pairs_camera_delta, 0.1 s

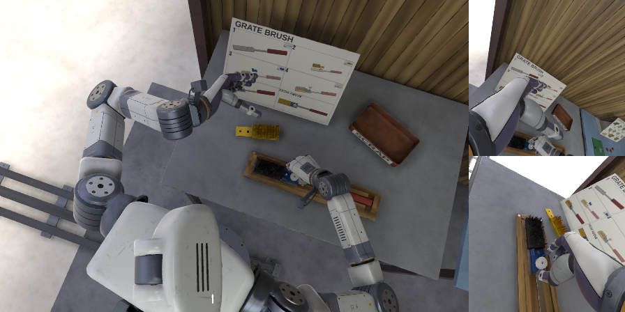R 208 67 1267, -1 27 96, -60 -77 21, 21, tips 14 22 124, 15 72 126, 7 44 74, -10 40 65, -21 39 59. L 50 -151 918, 93 13 34, 6 86 -51, 96, tips 15 12 123, 21 -106 124, 4 -106 125, -13 -107 122, -28 -104 102. Base. Camera 1300, 1 -25 -97

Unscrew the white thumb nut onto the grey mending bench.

R: position x=+0 y=-1 z=+0 rotation rx=+0.3 ry=+7.6 rz=+27.6 grip=-1 thumb thumb_x=+0 thumb_y=+0 thumb_z=+0 index index_x=+0 index_y=-1 index_z=+0 middle middle_x=+0 middle_y=+0 middle_z=+0 ring ring_x=+0 ring_y=+0 ring_z=+1 little little_x=+0 little_y=+0 little_z=+0 | L: position x=+0 y=+0 z=+0 rotation rx=+0.0 ry=+0.0 rz=-0.1 | base forward=+0 left=+0 turn_left=+0.0
